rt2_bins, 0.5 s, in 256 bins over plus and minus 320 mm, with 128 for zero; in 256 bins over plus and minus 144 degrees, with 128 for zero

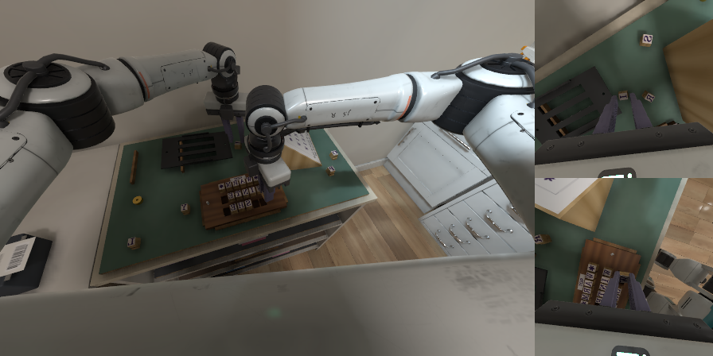R 381 -22 78, -1 0 -100, -93 -36 1, 20. L 621 66 63, 6 -1 -100, -15 -99 0, 29. Base. Head -5 56. Camera 141 -6 512, 56 -4 -83, -8 -100 0

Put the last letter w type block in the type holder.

0 128 132 126 128 128 122 227 128 128 128 128 128 128 197 128 128 128 128 128
